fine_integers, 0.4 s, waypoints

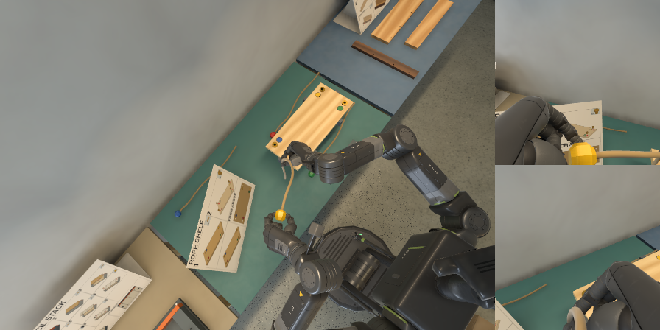R 588 -18 1258, 36 45 -82, 70 -71 -8, 0, tips 15 37 126, 16 54 126, 6 44 67, -9 40 59, -21 40 54. L 467 153 1370, 34 -54 -77, -84 -54 0, 14, tips 16 -27 124, 15 -65 125, 7 -45 63, -10 -43 56, -22 -42 51. Base. Camera 394 227 2162, 30 -16 -94, -76 -64 -13
58767,-1841,125776,-25498,-10097,-7562,0,1469,3661,12604,1615,5410,12632,609,4362,6684,-944,4027,5909,-2120,3988,5389,46651,15340,137026,23463,-12903,8549,1356,1581,-2654,12421,1497,-6525,12481,656,-4494,6322,-997,-4320,5589,-2213,-4203,5065,0,0,0

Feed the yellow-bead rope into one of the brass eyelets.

62421,-6410,126789,-25160,-9705,-7617,0,1810,7019,11157,2205,2517,11212,611,4464,6305,-1041,4144,5646,-2128,4110,5131,50543,10815,134272,23126,-13411,8399,39,1805,-5155,11606,1962,-4210,11605,654,-4493,6333,-1007,-4342,5585,-2178,-4205,5056,-8,-17,0
